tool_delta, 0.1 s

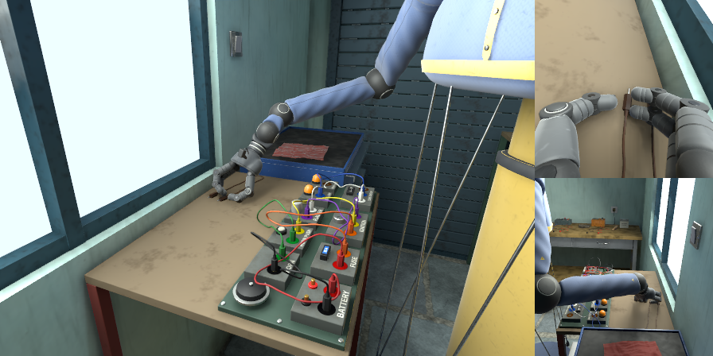R -137 437 964, -53 71 -46, -80 -25 55, 19, tips 0 -21 159, 15 20 160, -15 20 160. Base. Camera 453, 0 36 93, 100 -1 0

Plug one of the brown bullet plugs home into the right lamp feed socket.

R501491500500500500499t500500501i500501500m500499500 B500500500
